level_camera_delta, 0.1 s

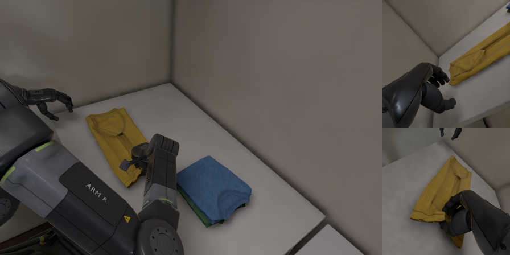R -116 667 561, -3 100 4, -57 -5 82, 16, tips 16 34 123, 21 64 125, 4 66 124, -12 63 122, -28 64 109. L -445 608 768, 32 92 23, -75 39 -54, 42, tips 15 -18 124, 21 -75 126, 4 -76 125, -12 -76 122, -28 -78 110. Base. Camera 682, 5 64 77, 100 -8 0

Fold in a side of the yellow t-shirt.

R500501501500500500493t500503499i500496500m500498500r500498500l500498500 L500500500500500500501t500500500i500499500m500500500r500500500l500500500 B500500500
